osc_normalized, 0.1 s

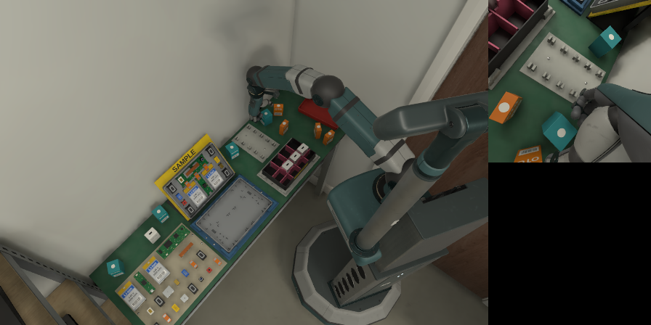R 635 229 882, 20 -57 -80, -26 75 -60, 43, tips 15 8 125, 23 65 96, 5 67 101. Base. Camera -253 566 2134, 47 -12 -87, -32 -95 -5

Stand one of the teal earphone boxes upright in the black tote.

[0.000, -0.006, -0.053, 0.000, 0.000, 0.007, 0.09, 0.001, -0.007, 0.000, 0.000, 0.000, 0.000, 0.000, 0.000, 0.000, 0.000, 0.000, 0.000]
